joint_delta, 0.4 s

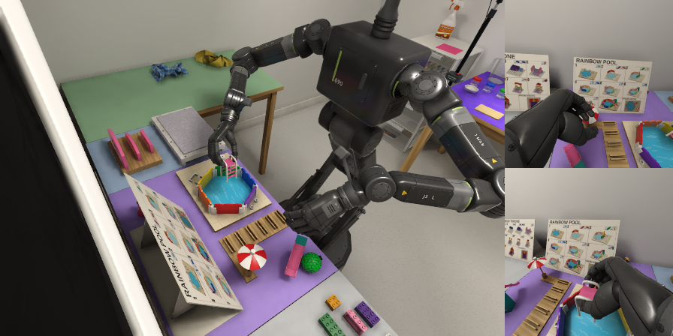R joints 45 48 -63 107 43 -32 71, 494 -75 193, 5 68 -73, 99 5 12, 31, tips 15 22 124, 21 71 125, 4 65 125, -12 69 122, -27 65 109. L joints 42 70 -48 115 58 -42 75, 488 242 264, 16 -62 -76, -97 -26 0, 18, tips 15 -30 125, 21 -63 125, 4 -63 126, -12 -63 122, -27 -65 109. Torso joints 382. Base. Camera 884 550 884, -45 -56 -70, -82 56 8

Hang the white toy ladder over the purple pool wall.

R617475346453776597214485t501516497i500491499m500493497r499498500l500500500 L500500500500501500500499t500500500i500500500r500500500l500500500 B500500500
